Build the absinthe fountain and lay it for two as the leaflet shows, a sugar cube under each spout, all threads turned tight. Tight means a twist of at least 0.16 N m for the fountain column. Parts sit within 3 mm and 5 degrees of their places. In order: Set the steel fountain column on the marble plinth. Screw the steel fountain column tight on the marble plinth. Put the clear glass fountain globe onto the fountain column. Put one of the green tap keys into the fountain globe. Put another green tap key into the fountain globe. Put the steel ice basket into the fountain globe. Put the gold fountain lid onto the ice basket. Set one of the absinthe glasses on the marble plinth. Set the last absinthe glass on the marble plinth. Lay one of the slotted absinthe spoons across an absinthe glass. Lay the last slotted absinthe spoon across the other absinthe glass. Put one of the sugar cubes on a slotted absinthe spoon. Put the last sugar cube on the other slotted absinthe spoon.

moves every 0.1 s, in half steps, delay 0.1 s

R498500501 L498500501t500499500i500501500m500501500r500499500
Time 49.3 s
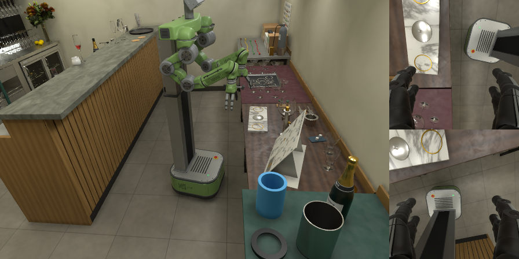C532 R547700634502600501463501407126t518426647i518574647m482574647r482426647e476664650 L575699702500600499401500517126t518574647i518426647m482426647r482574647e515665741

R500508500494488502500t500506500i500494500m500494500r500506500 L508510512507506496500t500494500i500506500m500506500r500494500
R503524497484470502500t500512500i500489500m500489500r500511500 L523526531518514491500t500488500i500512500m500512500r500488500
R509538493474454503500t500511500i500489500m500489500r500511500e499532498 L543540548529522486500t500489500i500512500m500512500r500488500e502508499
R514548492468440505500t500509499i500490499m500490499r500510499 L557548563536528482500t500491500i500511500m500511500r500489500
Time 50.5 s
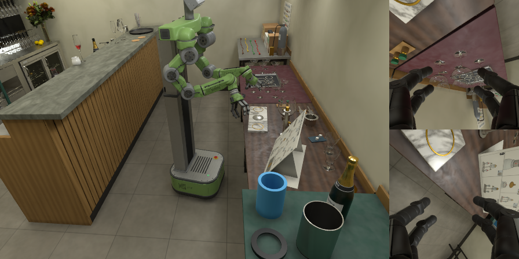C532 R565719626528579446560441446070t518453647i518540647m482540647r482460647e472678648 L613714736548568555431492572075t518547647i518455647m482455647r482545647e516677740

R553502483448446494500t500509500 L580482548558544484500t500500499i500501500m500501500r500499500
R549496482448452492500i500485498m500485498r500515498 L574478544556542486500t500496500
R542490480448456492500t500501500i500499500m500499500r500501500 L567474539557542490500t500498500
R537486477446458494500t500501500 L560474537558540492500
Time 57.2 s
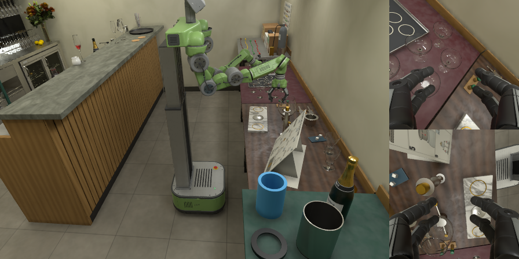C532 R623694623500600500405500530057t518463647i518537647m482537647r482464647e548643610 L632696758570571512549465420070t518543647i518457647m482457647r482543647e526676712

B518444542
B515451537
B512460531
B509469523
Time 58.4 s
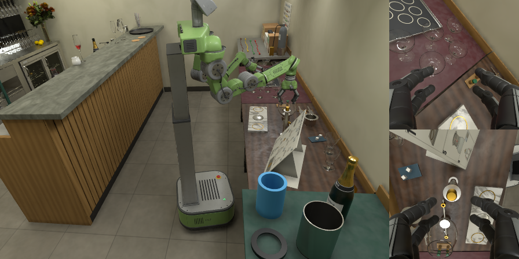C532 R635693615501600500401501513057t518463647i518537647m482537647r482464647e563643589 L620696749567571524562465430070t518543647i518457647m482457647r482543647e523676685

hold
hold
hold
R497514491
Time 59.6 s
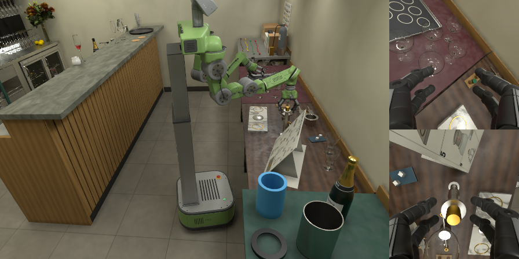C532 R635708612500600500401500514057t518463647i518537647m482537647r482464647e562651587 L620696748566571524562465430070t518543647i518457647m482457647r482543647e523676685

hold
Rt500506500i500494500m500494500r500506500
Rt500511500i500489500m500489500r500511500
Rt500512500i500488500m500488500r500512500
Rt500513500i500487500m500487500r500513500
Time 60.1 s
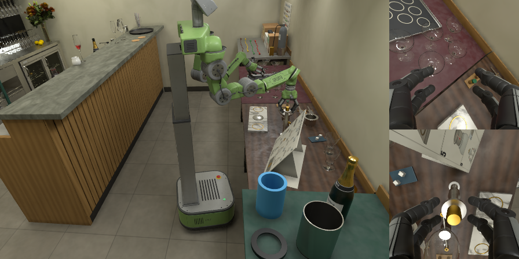C532 R636708612500600500401500514043t518471647i518530647m482530647r482470647e562651587 L620696748566571524562465430070t518543647i518457647m482457647r482543647e524676685

Rt500513500i500487500m500487500r500513500
Rt500504499i500495499m500495499r500505499
Rt500509495i500486494m500487494r500513494
Rt500515492i500476489m500478489r500521490
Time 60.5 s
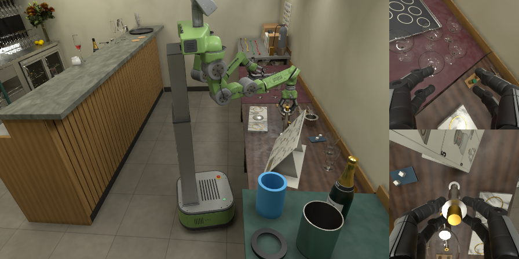C532 R636708612500600500401500514027t519478647i518522647m482521647r482479647e562651587 L620696748566571524562465430070t518543647i518457647m482457647r482543647e524676685

Rt500517493i500476489m500477490r500522490
Rm500479491
R496492497i500478491
R496490497
R498484498t499515494
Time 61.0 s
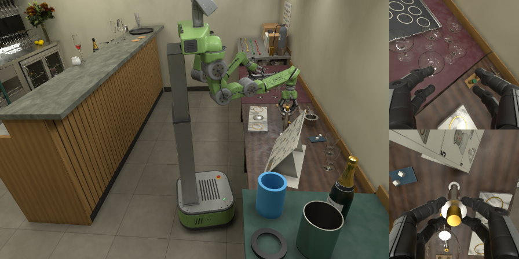C532 R635708612500600500401500514024t519480646i518520646m482519645r482481646e562652587 L620696748566571524562465430070t518543647i518457647m482457647r482543647e523676685

R498476500
R498470500
R498466498t499516494i500476490m500478491r500522491
R498466498t499519492i500473487m500475488r500526488
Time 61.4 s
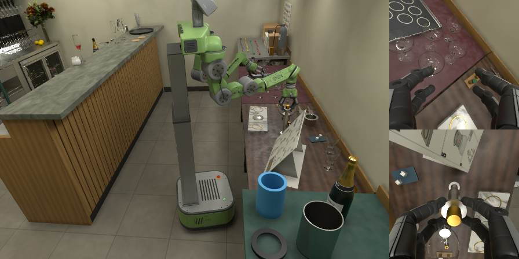C532 R635704612500600500401500514024t519480646i518520646m482519645r482481646e562650587 L620696748566571524562465430070t518543647i518457647m482457647r482543647e523676685

R498472498t499521490i500470485m500472486r500529486
R496482497t499522490i500468484m500470485r500530485
hold
hold
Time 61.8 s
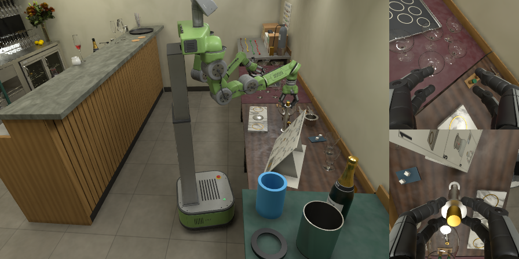C532 R636699612500600500401500514023t519480645i518520646m482519645r482481645e563647587 L620696748566571524562465430070t518543647i518457647m482457647r482543647e523676685

hold
hold
R488490522500492500500
R478486547500484500500
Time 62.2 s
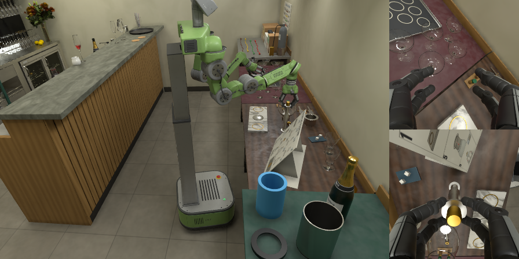C532 R635699612500600500401500514023t519480645i518520646m482519645r482481645e562647587 L620696748566571524562465430070t518543647i518457647m482457647r482543647e523676685

R469482566500478500500
R463480577500474500500
R460476585502470500500
R458478586502466502500
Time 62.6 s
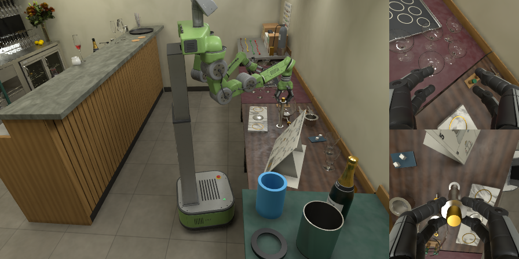C532 R630696625500600500400500498023t519480645i518520646m482519645r482481645e560645592 L620696748566571524562465430070t518543647i518457647m482457647r482543647e523676685

R452480584500464502500
R448480583500462500500
R445484580502460500500
R443488580502460500500
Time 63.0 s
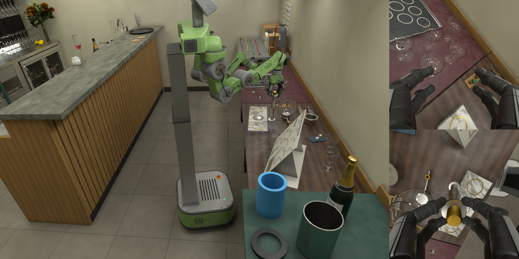C532 R620693644500600499404500472023t519480645i518520646m482519645r482481645e557643601 L620696749566571524562465430070t518543647i518457647m482457647r482543647e523676685

R445494576502466500500
R452498573502470500500
R462504563502478500500
R470504550500484500500
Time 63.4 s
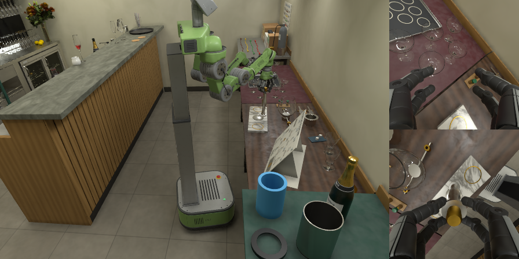C532 R609692661500600500415499448023t519480645i518520645m482519645r482481645e554643609 L620696749566571524562465430070t518543647i518457647m482457647r482543647e523676685

R478506535500490500500
R484504524502492500500
R490500513
R493498505
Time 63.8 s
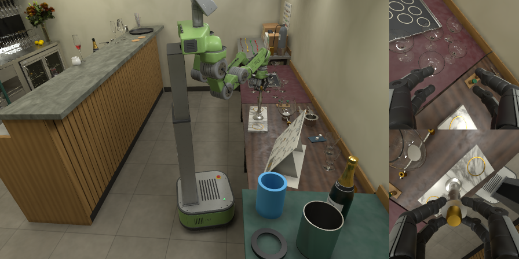C532 R604694670499600500420499440023t519480645i518520646m482519645r482481645e553643614 L620696749566571524562465430070t518543647i518457647m482457647r482543647e523676685

hold
hold
R498496498500500498500
Ri501468484m501471486r501530485
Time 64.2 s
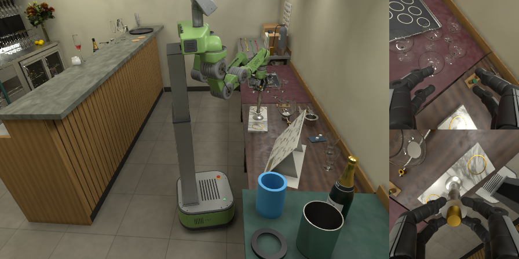C532 R604694671499600500420499440023t519480645i518520646m482519645r482481645e553643614 L620696748566571524562465430070t518543647i518457647m482457647r482543647e523676685

hold
hold
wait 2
R497494495
hold
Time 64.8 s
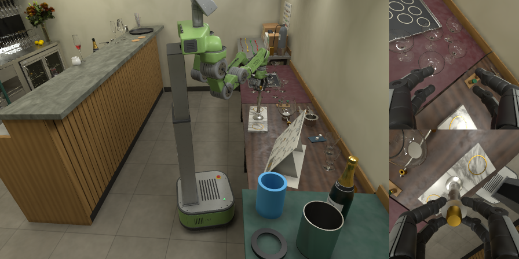C532 R604694671500600500420500440023t519480645i518520646m482519645r482481645e553643614 L620696749566571524562465430070t518543647i518457647m482457647r482543647e523676685

hold
hold
R499500496
R499504496
R496504497
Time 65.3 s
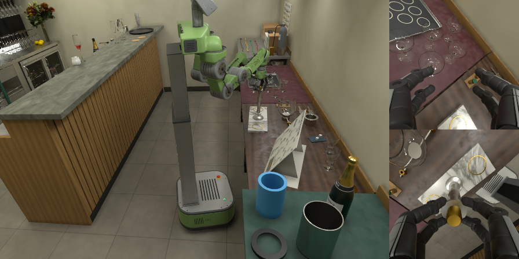C532 R604694671500600500420500440023t519480645i518520646m482519645r482481645e552643614 L620696749566571524562465430070t518543647i518457647m482457647r482543647e523676685

R496502497
hold
hold
hold
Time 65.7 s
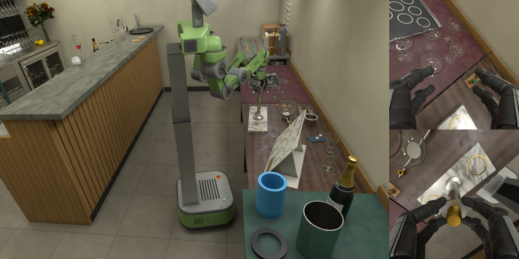C532 R604696671500600500420500440023t519480645i518520646m482519645r482481645e552644614 L620696749566571524562465430070t518543647i518457647m482457647r482543647e523676685

R498496498
R500498500
Ri501468484m501471486r501530485
R498500498i501468484m501471486r501530485
R496504497i501468483m501471486r501530485
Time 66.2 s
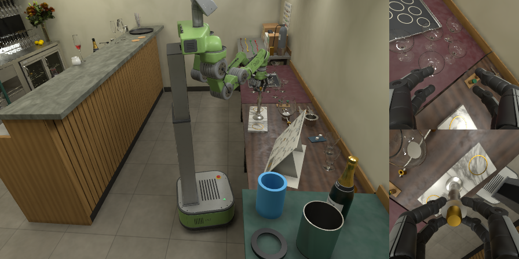C532 R604696671500600500420500440023t519480645i518520646m482519645r482481645e553644614 L620696749566571524562465430070t518543647i518457647m482457647r482543647e523676685

R496506497i501468483m501471486r501530485
R498506498i501468483m501471486r501530485
R498504498i501468484m501471486r501530485
R498504498i501468484m501471486r501530485
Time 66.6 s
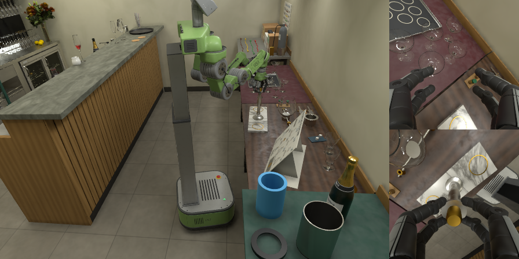C532 R604698671500600500420500440023t519480645i518520645m482519645r482481645e553645614 L620696749566571524562465430070t518543647i518457647m482457647r482543647e523676685

R498504498i501468484m501471486r501530485
R498502498i501468484m501471486r501530485
R498500498i501468484m501471486r501530485
R496500497i501468484m501471486r501530485
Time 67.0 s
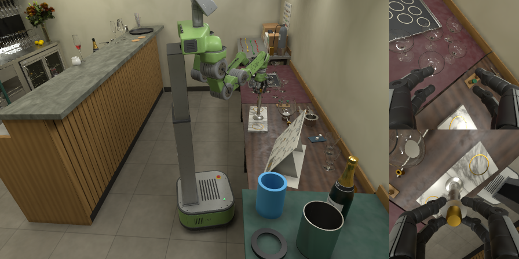C532 R604699671500600500420500440023t519480645i518520645m482519645r482481645e553646614 L620696749566571524562465430070t518543647i518457647m482457647r482543647e523676685

R496500497i501468484m501471487r501530485
R498496498i501468483m501470486r501529485
Ri501468483m501471486r501529485
Ri501468483m502471486r501529485
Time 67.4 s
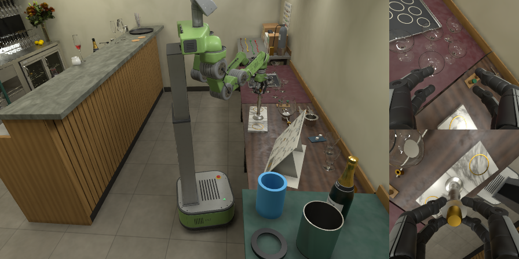C532 R604700671500600500420500440023t519481645i518520645m482519645r482482645e552646614 L620696748566571524562465430070t518543647i518457647m482457647r482543647e523676685

Ri501468483m502471486r502529485
Ri502468483m502470486r502529485
Ri502468483m502471486r502529485
R500496498500502500500i502469484m502471487r502528486
R501496496500536500500t499520491i502470485m502473487r502527487
R501496496500580498500t499519492i502471486m502474488r502526488
R500496498500604498500t499518492i502472486m502474488r502525488e500494500
R500496498500610500500i502472487m502475489r502525489e502498502
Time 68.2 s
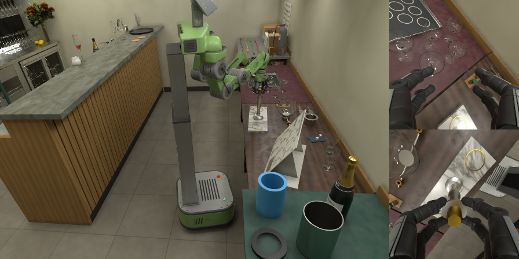C532 R604700671500600500407500464023t519481645i518520646m482519645r482482645e552645614 L620696749566571524562465430070t518543647i518457647m482457647r482543647e524676685

R501496496502610500500i502472487m502475489r502524489e504498503
R501496496500610500500i502472487m502475489r502524489e502502500 Le502496500
R498496498500612500500i502473487m502475489r502524489
R498496498500612500500t499517493i502473488m502476490r502524490e502500502 Le502498500
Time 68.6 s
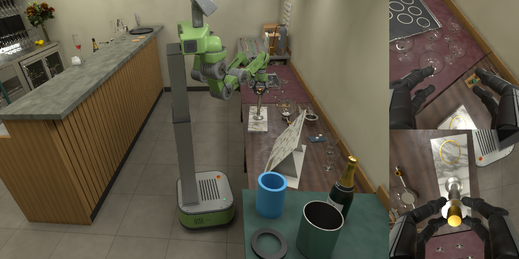C532 R604700671500600500409500542023t519481645i518520646m482519645r482482645e552645614 L620695749566571524562465430070t518543647i518457647m482457647r482543647e524676685

R498496498500612500500i502473488m502476490r502524490
R498496498500610500500i502473488m502476490r502523490
R498496498500608500500i502473488m502476490r502524490
R498496498500610500500i502473488m502476490r502524490
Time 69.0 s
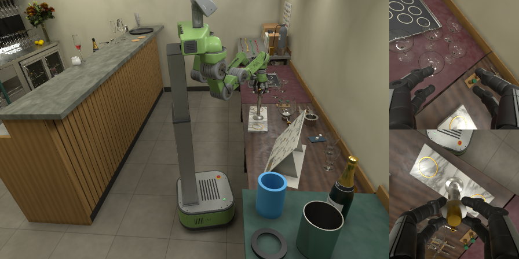C532 R604700671500600500469500595023t519480645i518520646m482519645r482482645e552643614 L620696748566571524562465430070t518543647i518457647m482457647r482543647e523676685

R498496498500610498500i502473487m502476490r502524489
R498496498502610498500i502473487m502476490r502524489
R498496498502610500500i502473487m502477490r502524489
R498496498502610500500i502473487m502477490r502524489
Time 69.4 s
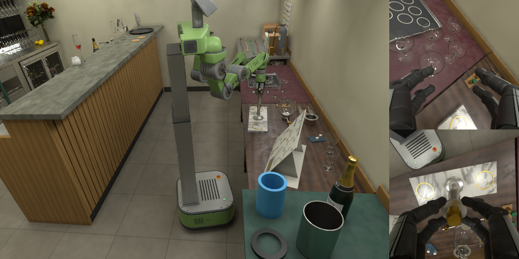C532 R604700671501600500548500588023t519480645i518520645m482519645r482481646e552638613 L620696748566571524562465430070t518543647i518457647m482457647r482543647e524676685

R498496498500610500500i502473487m502477490r502524489
R498496498500608500500i502473487m502477490r502524489
R498496498502608500500i502473487m502477490r502524489
R498496498502610498500i502473488m502477490r502524489
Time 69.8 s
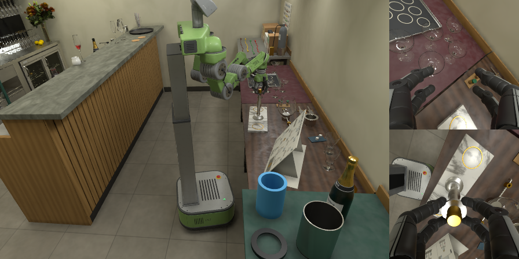C532 R604700671500600499597500526023t519480645i518520645m482519645r482481646e552638613 L620696749566571524562465430070t518543647i518457647m482457647r482543647e524676685

R498496498500610498500i502473488m502477490r502524489
R500496498500610500500i502473487m502477490r502524489
R500496498500610500500i502473487m502477490r502524489
R500496498500608500500i502474488m502477490r502524489
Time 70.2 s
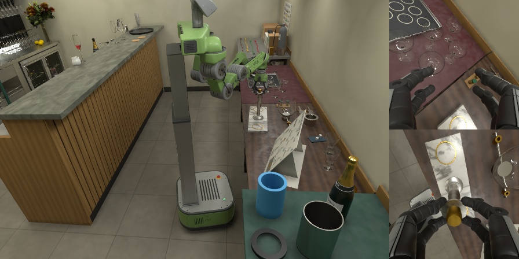C532 R604700671500600500585500448023t519480646i518520645m482519645r482481646e552638613 L620695748566571524562465430070t518543647i518457647m482457647r482543647e524676685

R500496498500574498500i502474488m502477490r502524489
R500496498500530498500i502473488m502477490r502524489
Ri502473488m502476490r502524489
Ri502473487m502476490r502524489
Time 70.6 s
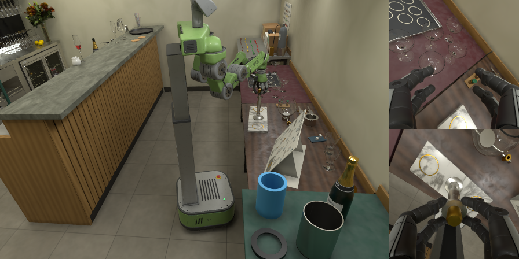C532 R604700671500600500547500412023t519480645i518520645m482519645r482481645e552638613 L620695749566571524562465430070t518543647i518457647m482457647r482543647e524676685

R498496498500500500500i502473487m502477490r502524489
Ri502473488m502477490r502524489
Ri502473488m502476490r502524489
Ri502473488m502476490r502524489
Ri502473488m502476490r502524489
R498496498500500500500i502473488m502476490r502524489
Ri502473488m502476490r502524489
Ri502473488m502476490r502524489
Ri502473488m502476490r502524489
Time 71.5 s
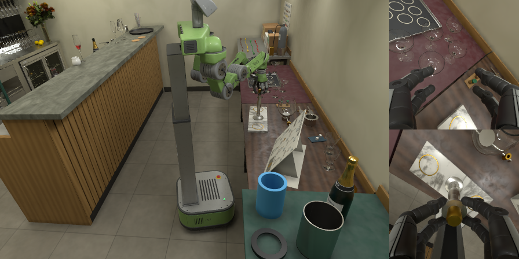C532 R604700671500600500546500411023t519480645i518520646m482519645r482481646e552638613 L620696749566571524562465430070t518543647i518457647m482457647r482543647e523676685

R498498498500498500500t499510496i501485494m501486495r501514495
R500498498500496498500t500501500i500498500m500499500r500501500
R500498498500492498500t500499500i500501500m500501500r500499500e502512500 Le502498502
R500498498500490500500t500499500i500501500m500501500r500499500e502514500
R500498498500486500500t500499500i500501500m500502500r500499500e502516500 Le502500502
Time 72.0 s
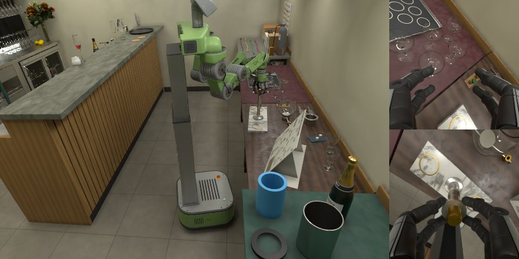C532 R604700671500600500549500413027t519479646i518522646m482520646r482480646e552639613 L620695748567571524562465430070t518543647i518457647m482457647r482543647e523676685

R500496498500476500500t500498500i500502500m500502500r500498500
R498494498500454500500t500493500i500506500m500507500r500493500
R498496498500422500500i500506500m500508500r500492500
R497500495500400500500i500505500m500507500r500493500
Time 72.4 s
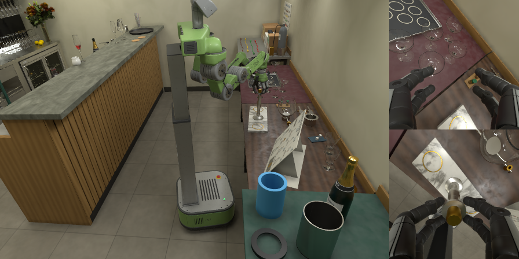C532 R604699671500600500565500424032t519475646i518524646m482524646r482475646e552641613 L620696749566571524562465430070t518543647i518457647m482457647r482543647e524676685

R497500495500390500500m500503500r500497500
R497500495500390500500
R498500498500390500500m500499500r500501500
R498498498500390500500
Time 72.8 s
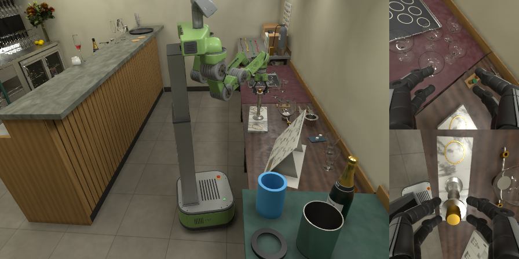C532 R604699671500600500600500492042t519471646i518529646m482530646r482470646e552645613 L620695748566571524562465430070t518543647i518457647m482457647r482543647e523676685

R498498498500390500500
R498500498500390500500
R498498498500390500500
R498498498500390500500
